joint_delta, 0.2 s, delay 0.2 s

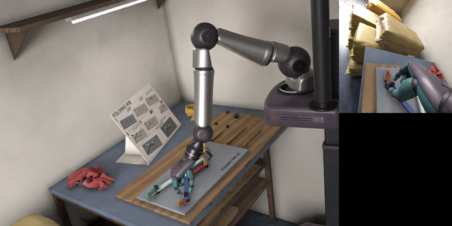R joints -32 63 13 105 11 -24 -23, 412 360 827, 0 0 -100, 70 72 0, 12, tips 15 28 124, 16 66 125, 6 44 74, -10 41 66, -21 39 60. Torso joints 796. Base. Camera -252 1378 1661, 50 -77 -38, -86 -47 -18

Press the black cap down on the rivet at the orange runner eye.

R499486499505504509500488t500508500i501491500m500500499r500500499l500500500 B500500500
